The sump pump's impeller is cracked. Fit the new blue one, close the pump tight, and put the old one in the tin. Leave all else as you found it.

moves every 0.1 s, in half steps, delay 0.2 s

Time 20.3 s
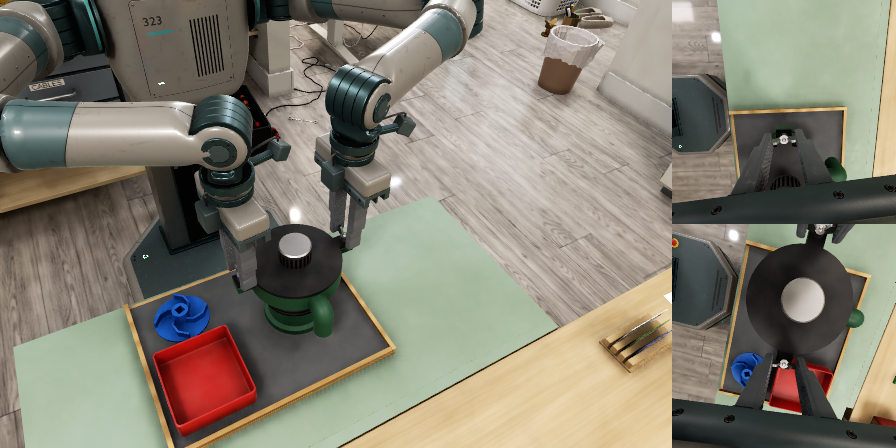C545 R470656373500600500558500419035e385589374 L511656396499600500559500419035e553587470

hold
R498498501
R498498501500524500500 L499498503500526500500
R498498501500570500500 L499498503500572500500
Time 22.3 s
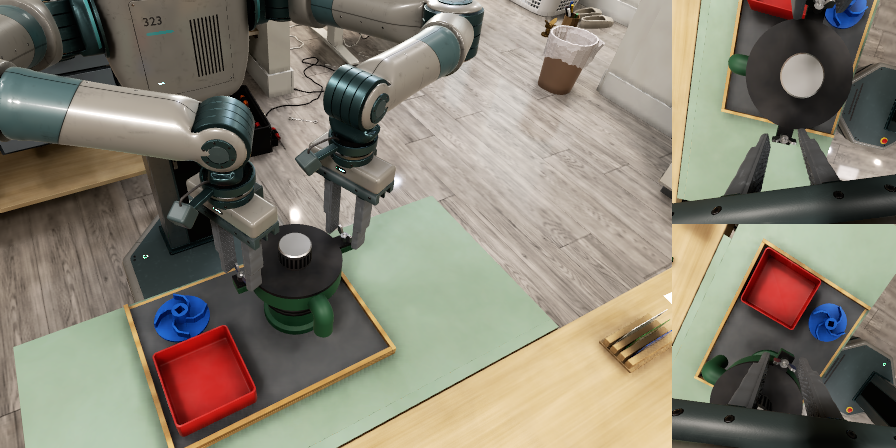C545 R470656373500600500422500562044e386577378 L511656396500600500421500562044e554595469

hold
hold
R498498501500498500500 L499498503500496500500e496490498
R499498503500462500500 L499498503500460500500e497470502
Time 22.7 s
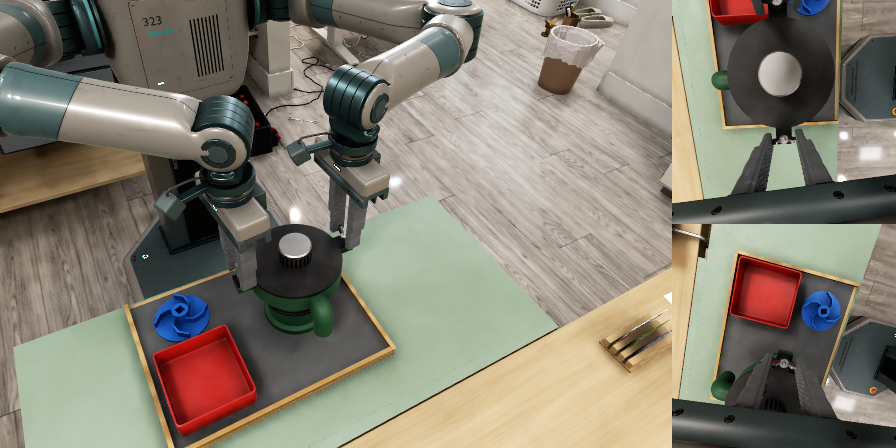C545 R470656373500600500442500581035e386575378 L511656396500600500442500582035e554596469

R499498503500416500500 L499498503500414500500e494462501
R499498503500376500500 L499498503500376500500
R498498501500358500500 L499498503500360500500
R498498501500354500500 L499498503500354500500
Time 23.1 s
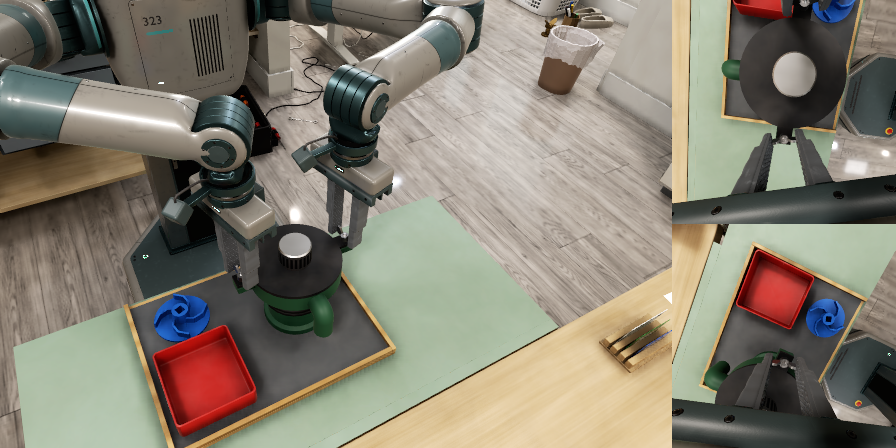C545 R470656373500600500422500563035e386576378 L511656396500600500422500563035e553592469

R498498501500352500500 L499498503500352500500e495484499
R501498502500352500500 L499498503500352500500
R501498502500352500500e501524495 L499498503500350500500
R501498502500352500500 L499498503500350500500
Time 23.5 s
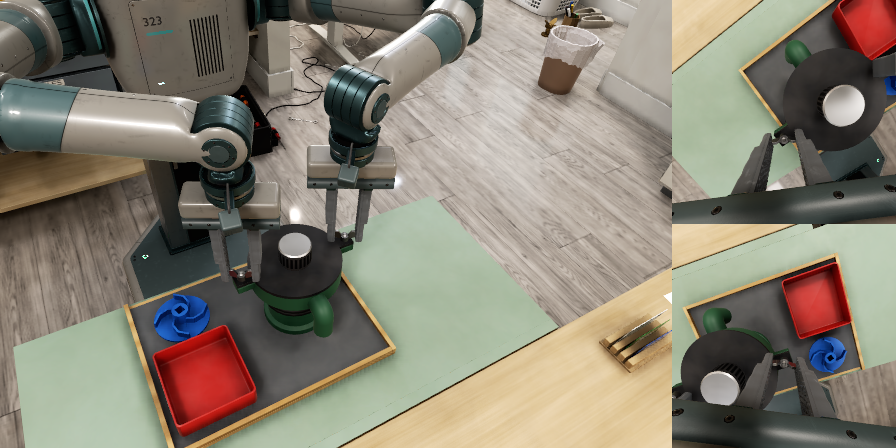C545 R470656373500600500400500495035e385581376 L511656396500600500400500495035e553589470

R501498502500350500500 L498498501500350500500
R501498502500350500500 L498498501500352500500
R501498502500350500500 L498498501500352500500e492478498
R501498502500352500500 L498498501500352500500
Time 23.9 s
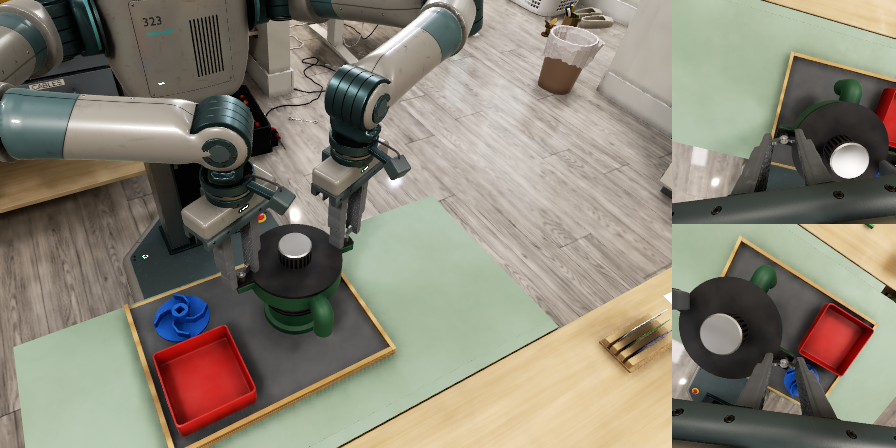C545 R470656373500600500447500415035e385585375 L511656396500600500447500415035e552586470

R501498502502352499500 L498498501500350500500
R501498502502362499500e503516498 L498498501500362500500
R501498502502402499500 L498498501500402500500
hold
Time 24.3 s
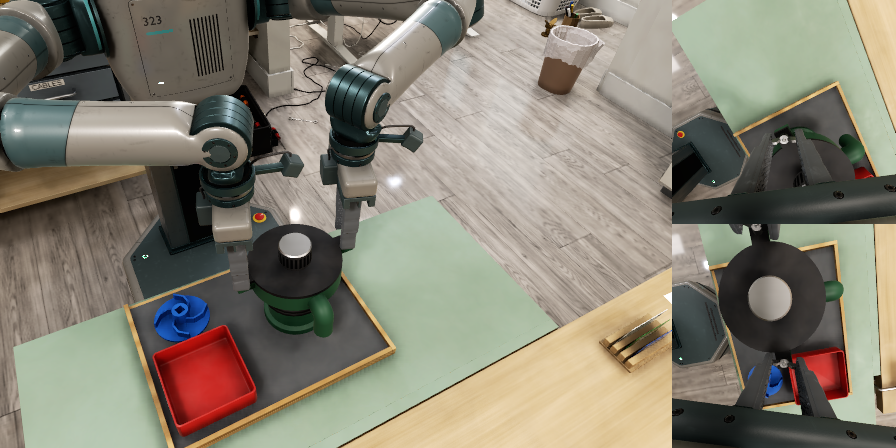C545 R470656373500600500528500404035e385589375 L511656396500600500529500404035e552582471

hold
hold
hold
R498498501500500500500
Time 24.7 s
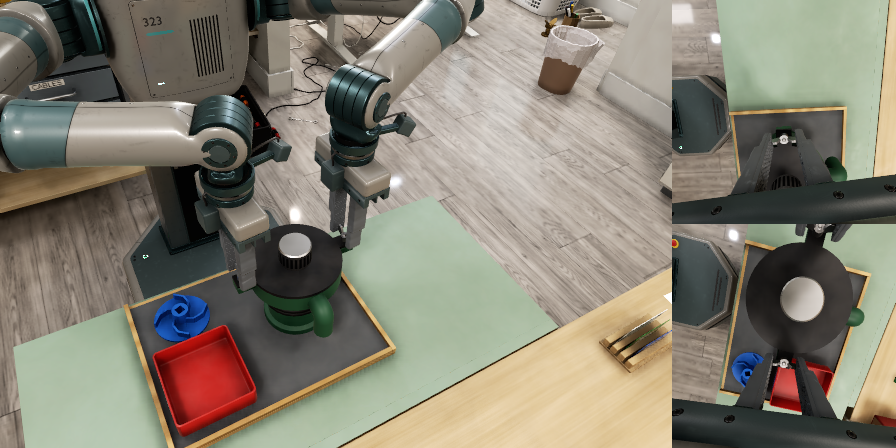C545 R470656373500600500557500418035e385589374 L511656396500600500558500418035e551580471

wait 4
R498498501500500500510 L498498501500500500510
R498498501500500500509 L498498501500500500509
hold
R499498503
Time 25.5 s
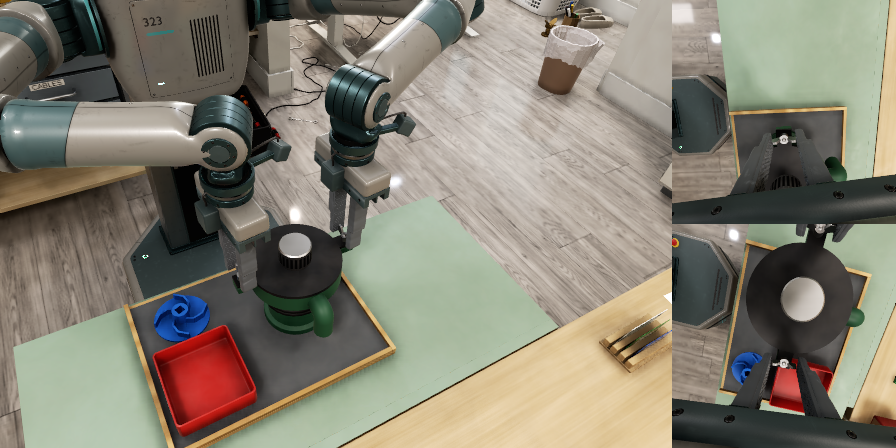C545 R470656373500600500558500418045e385589374 L511656396500600500558500419045e551580471

R500498504500522500500 L499498503500522500500
R500498504500566500500 L499498503500566500500
R500498504500610500500 L499498503500610500500
R499498503500636500500 L499498503500636500500
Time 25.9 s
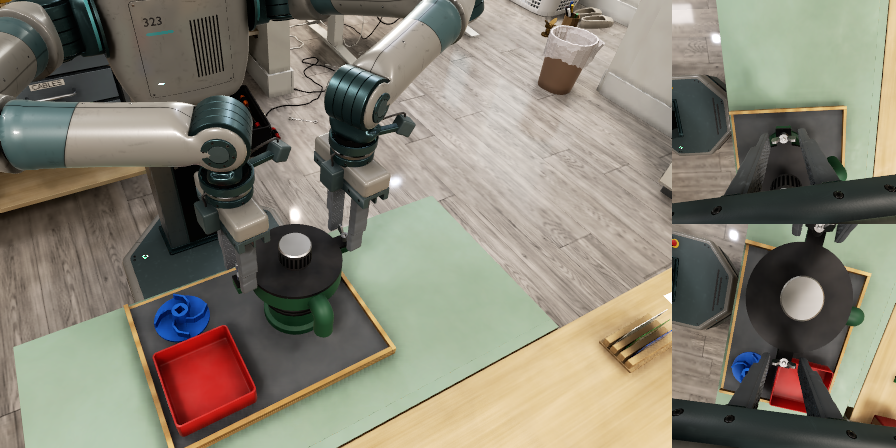C545 R470656373500600500556500417044e385589374 L511656396500600500556500417044e551580471

R499498503500646500500 L501498502500646500500
R500498500500648500500e503480505 L498500501500648500500
R500498500499648498500 L498498501500650500500
R498498501500650500500 L498498501498650501500
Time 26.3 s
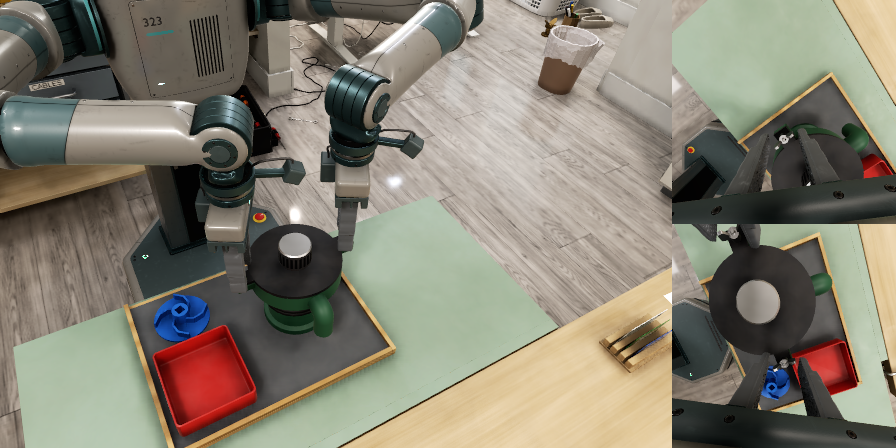C545 R470656373500600500491500400044e385587375 L511656396500600500491500400044e552584470

R499498503500650500500 L499498503498650501500e502520496
R499498503500650500500 L499498503500648500500
R499498503498648501500 L499500503500648500500
R499498503498648501500e510476508 L498498501500648500500
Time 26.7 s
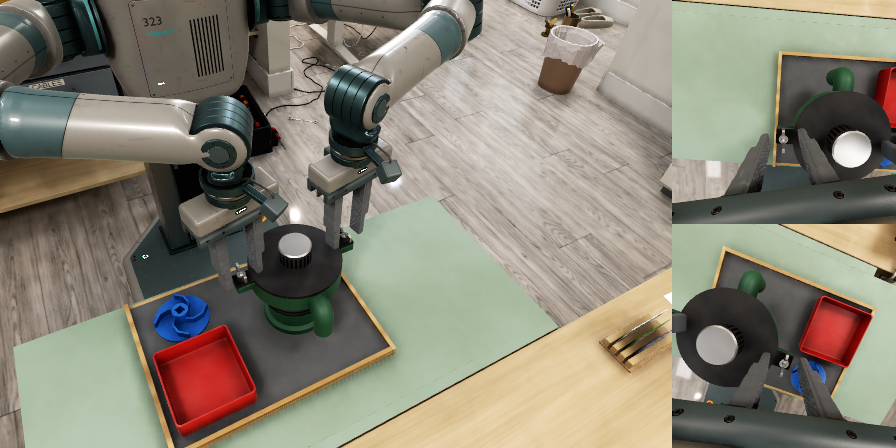C545 R470656373500600500419500442044e385584376 L511656396500600500419500442044e553588470

R498498501500648500500 L501500502500650500500
R499496503500650500500 L501498502498650501500
R497498502500648500500 L499500503500648500500
R498498501500616500500 L498498501500614500500
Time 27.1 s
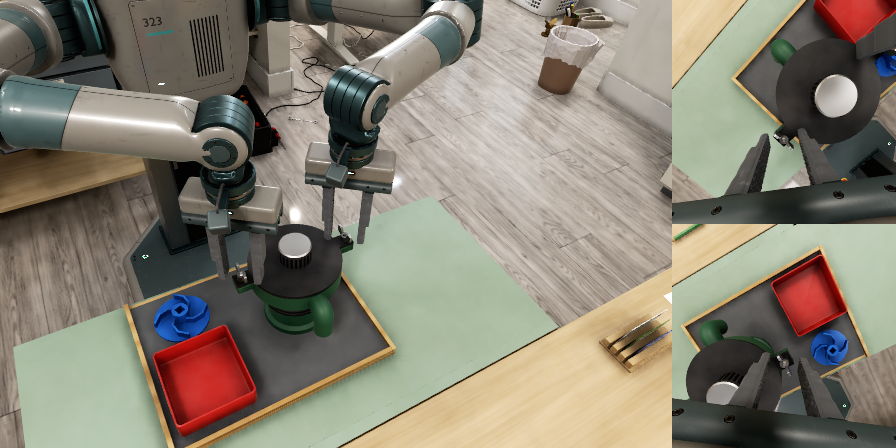C545 R470656373500600500403500523044e386579377 L511656396500600501403500523044e553590469

R498498501500568500482 L498498501500568500482
L498498501
R499498503500508500500
hold
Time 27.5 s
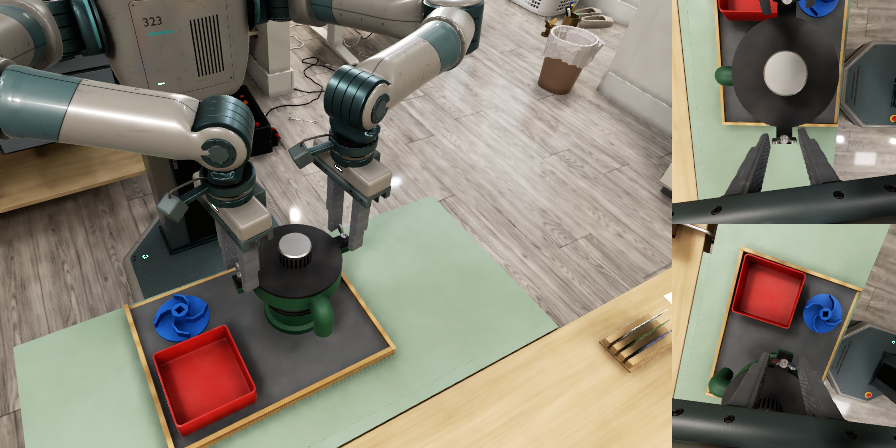C545 R470656373500600500440500580044e386576378 L511656396500600500440500580038e553593469

hold
R499498503500466500500 L498498501500466500500e496494498
R499498503500420500500e502514496 L498498501500420500500
R499498503500380500500 L498498501500380500500
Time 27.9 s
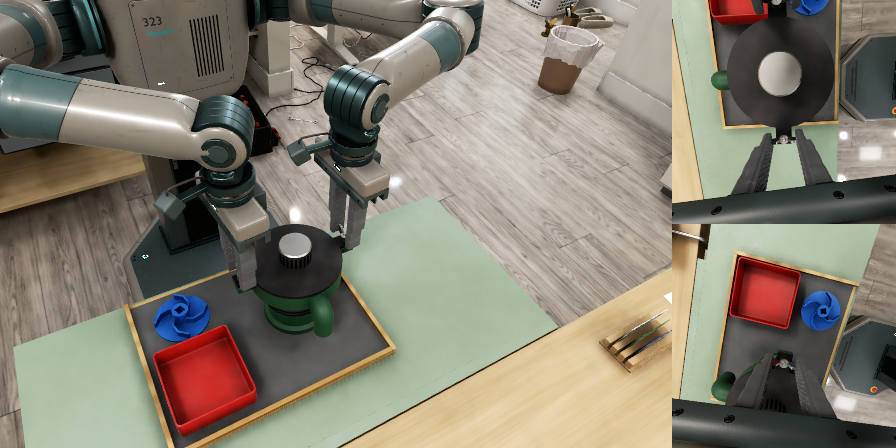C545 R470656373500600500443500582035e386576378 L511656396500600500442500582035e553593469

R499498503500358500500 L498498501500360500500
R499498503500352500500 L498498501500354500500
R499498503500352500500 L498498501500352500500
R499498503500352500500 L498498501500350500500e495482499
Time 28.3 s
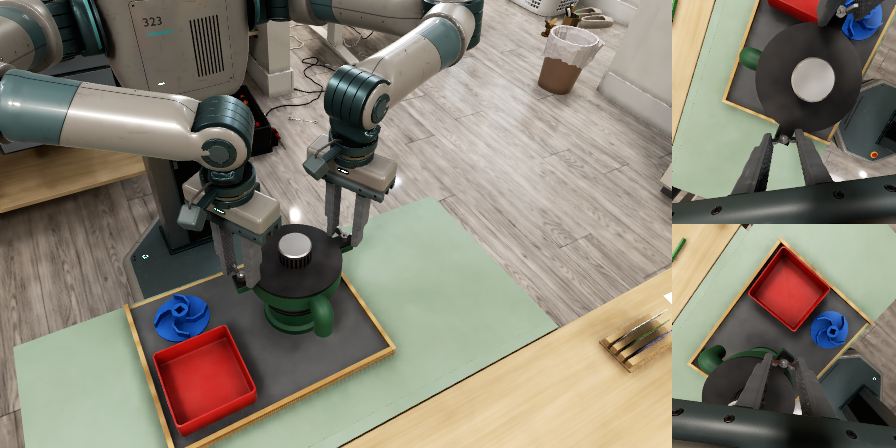C545 R470656373500600500408500540035e386578377 L511656396500600500408500539035e553591469

R499498503500352500500 L498498501500350500500
R499498503500350500500e504522495 L498498501500350500500
R499498503500350500500 L498498501500352500500
R499496503500350500500 L498498501500352500500
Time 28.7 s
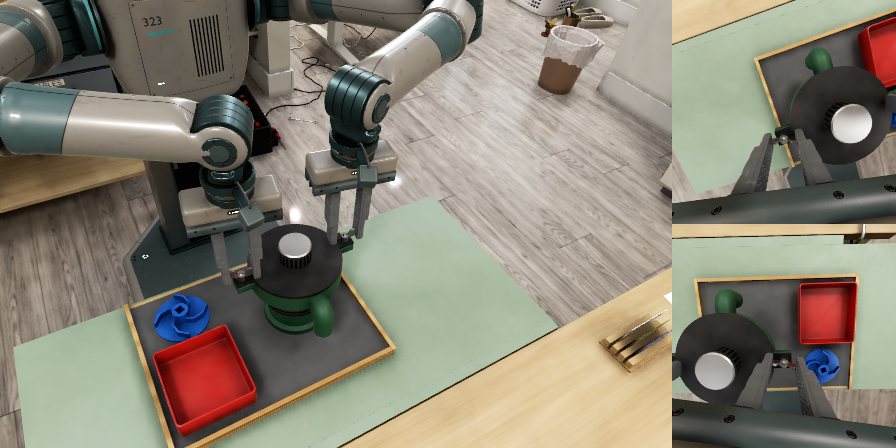C545 R470656373500600500410500457035e385583376 L511656396500600500410500456035e553588470

R499496503500352500500 L498498501500352500500
R499496503500352500500 L498498501502350499500
R499496503500352500500 L498498501502350499500e489476497
R499496503500358500500 L498498501500358500500
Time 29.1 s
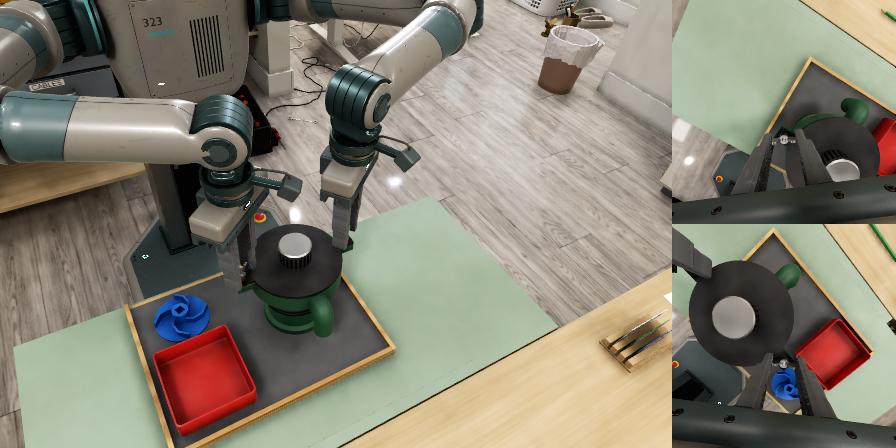C545 R470656373500600500473500404035e385586375 L511656396500600500473500404035e552585470

R499496503500398500500 L498498501500398500500
R499496503500444500500
hold
hold
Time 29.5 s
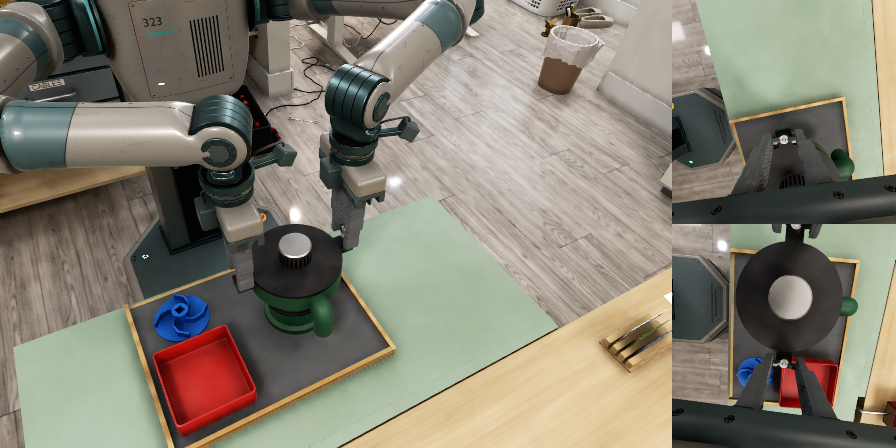C545 R470656373500600500549500413035e385590374 L511656396500600500550500413035e551581471

hold
hold
R499498503500500500510 L498498501500500500510
R499498503500500500509 L498498501500500500509
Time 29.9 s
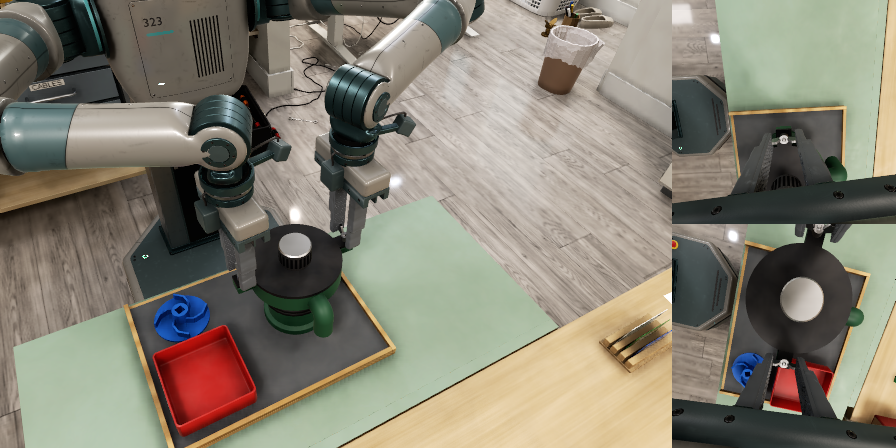C545 R470656373500600500557500418035e385590374 L511656396500600500557500418035e551580471

hold
hold
R498498501500526500500e505494501 L499498503500526500500
R498498501500570500500 L499498503500572500500
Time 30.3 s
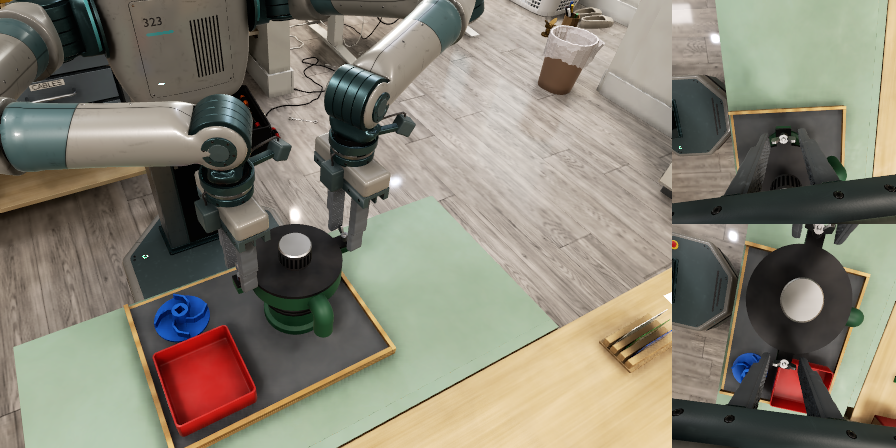C545 R470656373500600500557500418044e385590374 L511656396500600500558500418044e551580471

R498496501500612500500 L499498503500614500500
R499498503500638500500 L499498503500638500500
R499498503500646500500e508484505 L499498503500646500500
R499498503500648500500 L498498501500648500500
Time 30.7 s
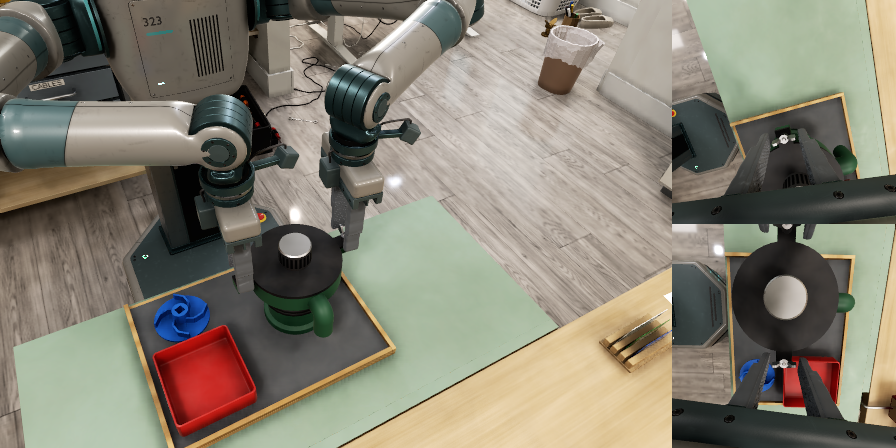C545 R470656373500600500538500407044e385589374 L511656396500600500538500408044e552582471

R500496500500648500500 L498498501500648500500
R498496501500650500500e506478506 L501498502500648500500e500520493
R498498501500650500500 L499498503500650500500
R498498501500650500500 L499498503500650500500
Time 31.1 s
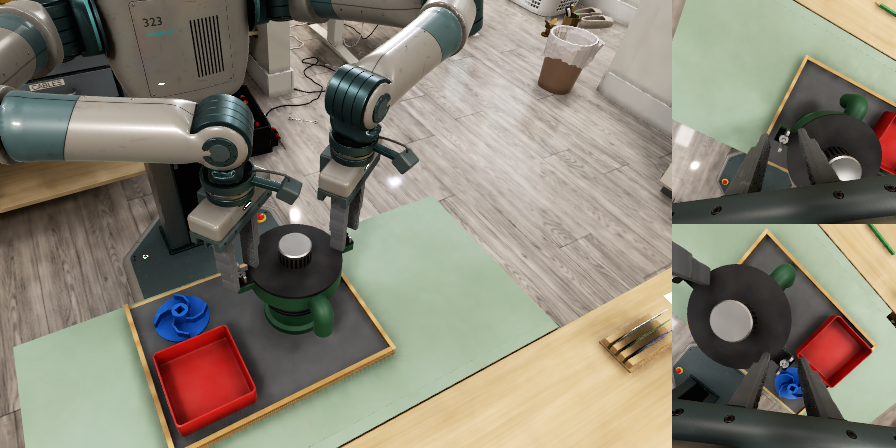C545 R470656373500600500458500409044e385585375 L511656396500600500458500409044e552586470

R499498503500650500500 L498498501498650501500
R499498503500648500500 L498498501498648501500
R498498501498648501500e508474509 L501498502500648500500
R499498503498648501500 L499498503500650500500
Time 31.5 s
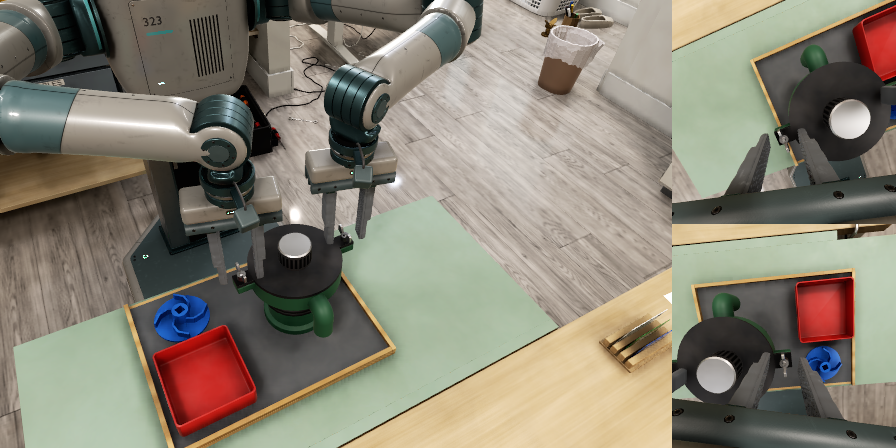C545 R470656373500600500404500473044e385582376 L511656396500600501404500473044e553589469

R499498503500646500500 L499500503500646500500e501516497
R499496503500612500500 L498498501500612500500
R498498501500566500482 L498498501500564500482
R498498501 L498498501
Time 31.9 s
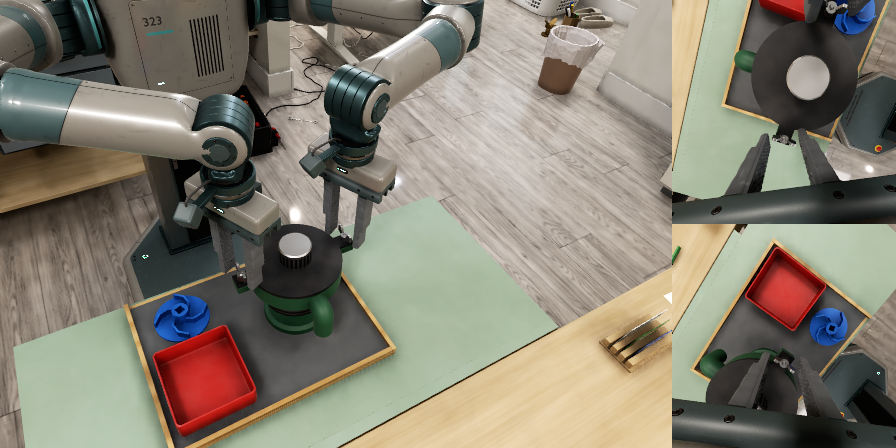C545 R470656373500600500422500563044e386577378 L511656396500600500423500563044e553592469

hold
hold
R498498501500496500500 L498498501500498500500
R498498501500460500500 L498498501500462500500
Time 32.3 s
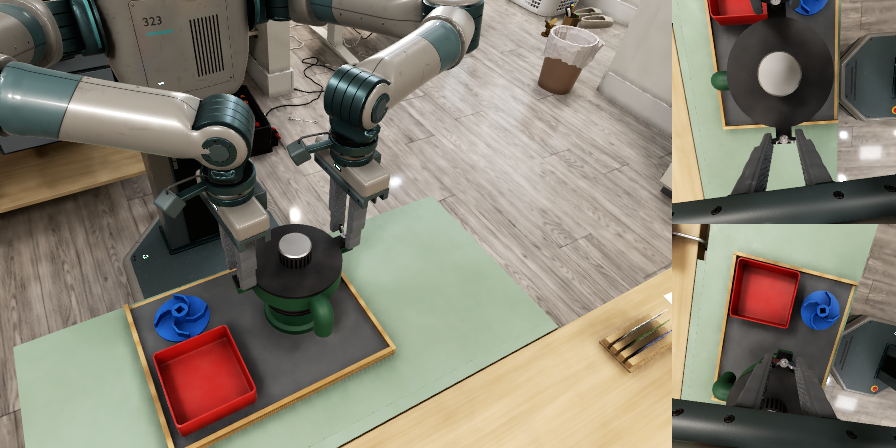C545 R470656373500600500444500583035e386575378 L511656396500600500443500582035e553592469

R498498501500414500500 L498498501500416500500
R498498501500376500500 L498498501500376500500
R498498501500360500500 L499498503500358500500
R498498501500354500500e500526493 L499498503500354500500e496482500
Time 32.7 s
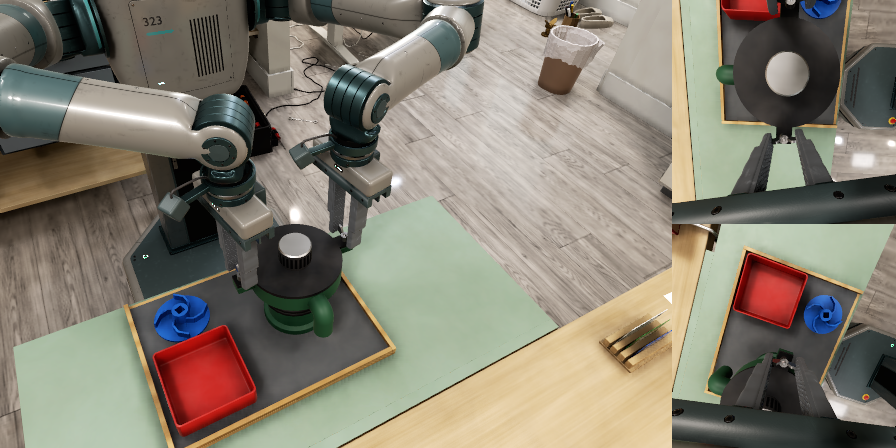C545 R470656373500600500429500571035e386577378 L511656396500600501429500571035e553592469

R498498501500352500500 L499498503500352500500
R500498500500352500500 L499498503500352500500
R500498500500352500500 L498498501500350500500
R500498500500350500500 L498498501500350500500
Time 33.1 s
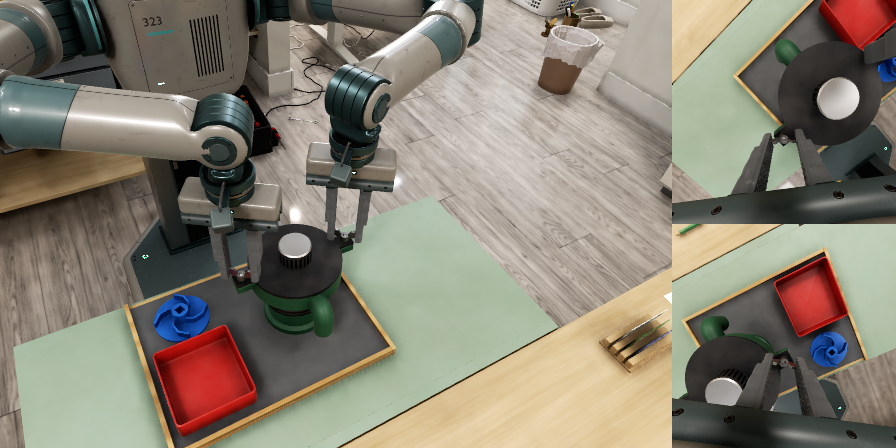C545 R470656373500600500400500497035e385581377 L511656396500600500400500497035e553589470

R500498500500350500500 L498498501500350500500
R501498502500350500500e502518496 L498498501500352500500
R501498502500352500500 L498498501502352499500
R501498502500352500500 L498498501502352499500e489476497
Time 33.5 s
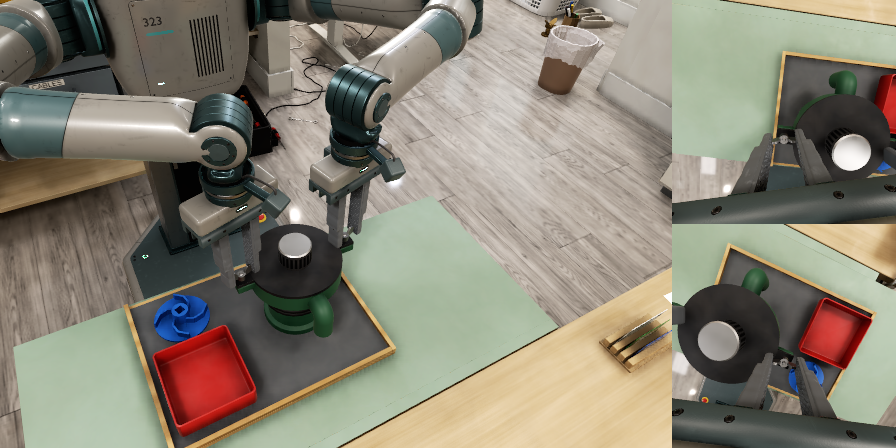C545 R470656373500600500437500422035e385585375 L511656396500600500437500422035e553587470

R501498502500352500500 L498498501502350499500
R501498502500362500500 L498498501500362500500
R501498502502402499500 L498498501500402500500
hold
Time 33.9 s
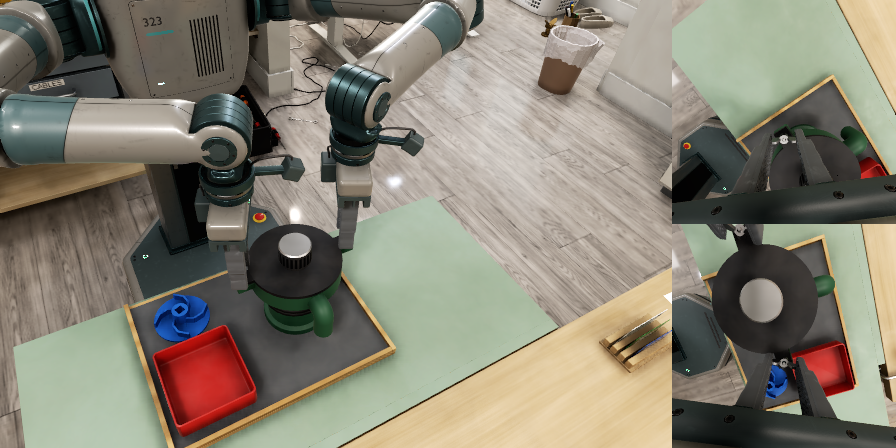C545 R470656373500600500517500401035e385588375 L511656396500600500517500401035e552583471

hold
hold
hold
R502498503500500500510 L498498501500500500510
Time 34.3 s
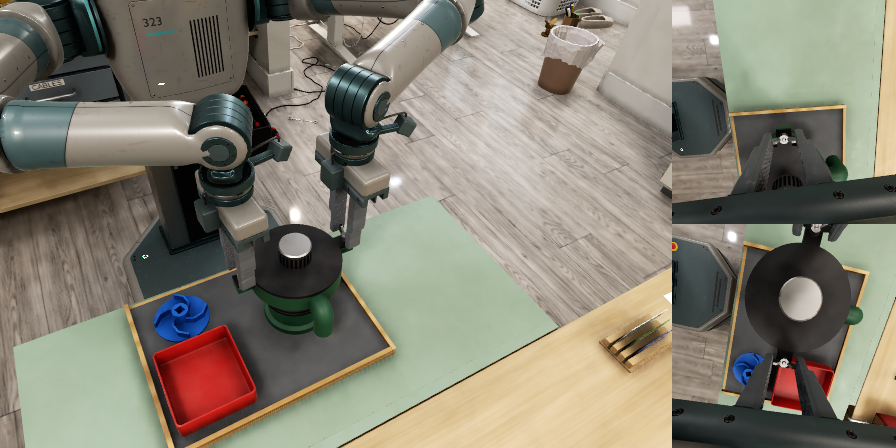C545 R470656373500600500556500417035e385590374 L511656396500600500556500417035e551581471

R502498503500500500509 L498498501500500500509
hold
R498498504500530500500 L499498503500530500500
R498498504500576500500 L499498503500576500500
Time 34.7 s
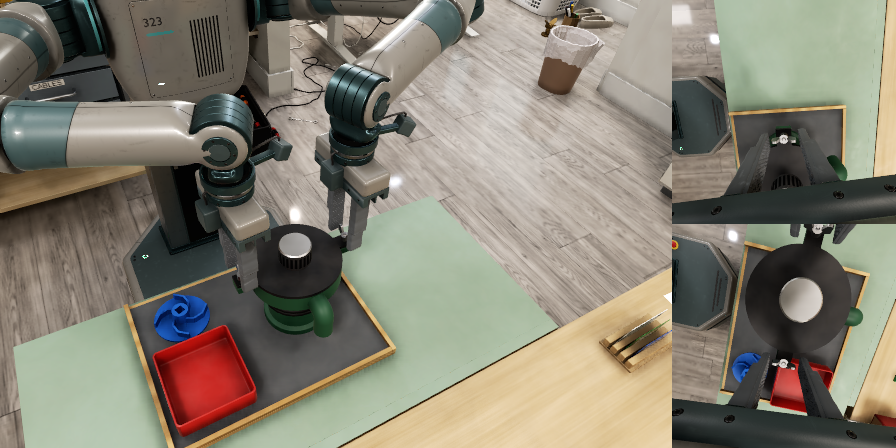C545 R471656373500600500557500418044e385590374 L511656396500600500557500418044e551581471

R497498502500618500500e502484503 L499498503500616500500
R498498501500640500500 L501498502500638500500
R498498501500646500500 L499498503500646500500
R499498503499648498500 L499498503500648500500
